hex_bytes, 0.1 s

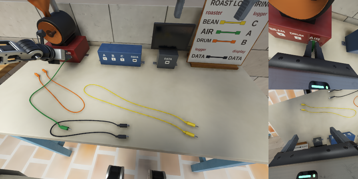R 148 67 257, 0 100 0, -100 0 10, 110. L -377 357 539, 7 64 77, 100 0 -10, 11. Base. Head 5 50. Camera 414, 0 77 64, 100 0 0

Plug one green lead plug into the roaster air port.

8008008008008008000007FF8047FE800800800FF9800800800800800
